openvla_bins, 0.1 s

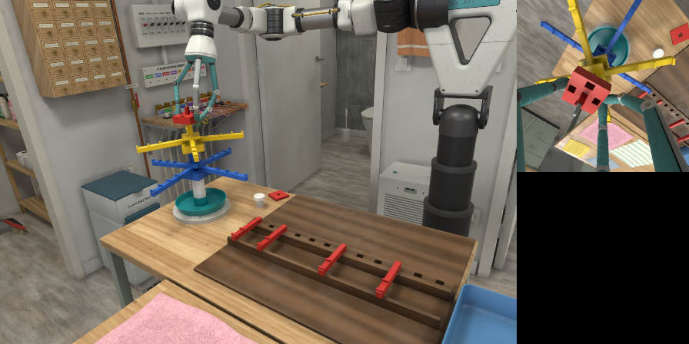R -161 -146 935, -7 99 10, 88 11 -47, 36, tips 0 -64 199, 4 2 200, -4 2 200. Base. Camera 1339, -7 -92 -38

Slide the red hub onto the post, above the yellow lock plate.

128 128 128 128 128 128 55 128 128 128 128 128 128 128 128 128 128 128 128
